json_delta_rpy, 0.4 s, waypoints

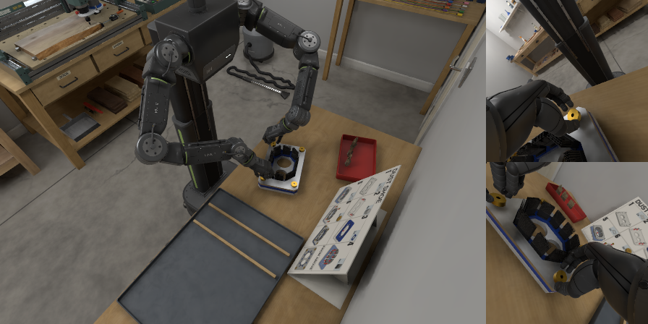R 438 -164 914, 0 0 -100, 84 55 0, 25, tips 14 21 105, 21 58 106, 5 59 106, -9 36 47, -19 35 43. L 373 16 914, 0 0 -100, 91 42 0, 24, tips 14 -21 104, 20 -56 105, 5 -58 105, -9 -35 47, -18 -35 43. Base. Camera 831 -752 1873, -40 48 -78, 80 59 -5

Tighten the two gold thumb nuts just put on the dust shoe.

{"right": {"position": {"x": 1.8, "y": -2.6, "z": 10.5}, "rotation": {"roll": -0.1, "pitch": 0.3, "yaw": 41.2}, "grip": 0.36, "thumb": {"thumb_x": -1.0, "thumb_y": -2.0, "thumb_z": 0.0}, "index": {"index_x": -1.0, "index_y": 3.0, "index_z": 0.0}, "middle": {"middle_x": 0.0, "middle_y": 1.6, "middle_z": 0.0}, "ring": {"ring_x": 0.1, "ring_y": -1.4, "ring_z": 6.1}, "little": {"little_x": 0.9, "little_y": -1.6, "little_z": 3.8}}, "left": {"position": {"x": -0.3, "y": 1.0, "z": 10.1}, "rotation": {"roll": 0.1, "pitch": -0.4, "yaw": 43.1}, "grip": 0.36, "thumb": {"thumb_x": -0.8, "thumb_y": 2.5, "thumb_z": 0.0}, "index": {"index_x": -0.8, "index_y": -3.1, "index_z": 0.0}, "middle": {"middle_x": 0.0, "middle_y": -2.1, "middle_z": 0.0}, "ring": {"ring_x": 0.0, "ring_y": 1.0, "ring_z": 5.0}, "little": {"little_x": 0.8, "little_y": 1.9, "little_z": 6.7}}, "base": {"forward": -0.1, "left": 0.0, "turn_left": 0.0}}
